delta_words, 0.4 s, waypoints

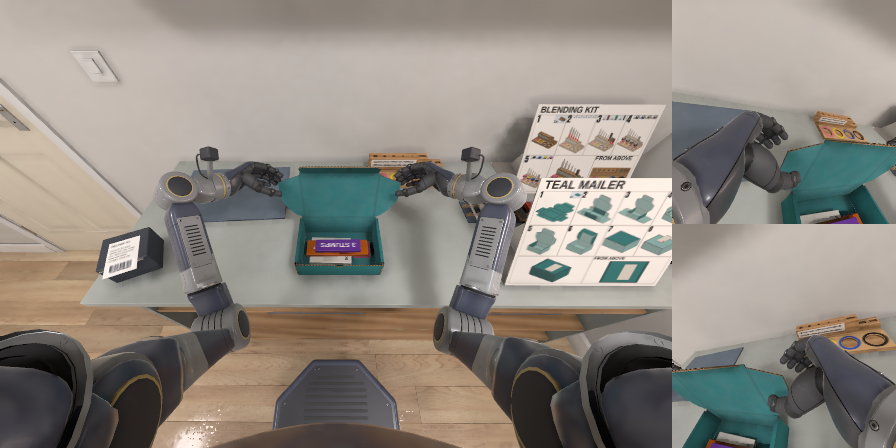R 176 420 467, -83 54 12, 15 0 99, 52, tips 15 14 124, 21 80 125, 4 80 125, -13 81 122, -27 83 109. L -162 421 467, 83 55 11, 14 0 -99, 52, tips 15 -13 125, 21 -80 125, 4 -80 125, -12 -81 122, -28 -83 109. Base. Head 0 52. Camera 607, 0 79 61, 100 0 0

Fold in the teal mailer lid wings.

R left 12 down 6 near 1 close 1t500501500i500499500m500500500r500501500l500501500 L right 13 down 6 near 2 close 1t500501499i500500500r500500500l500500500 B500500500
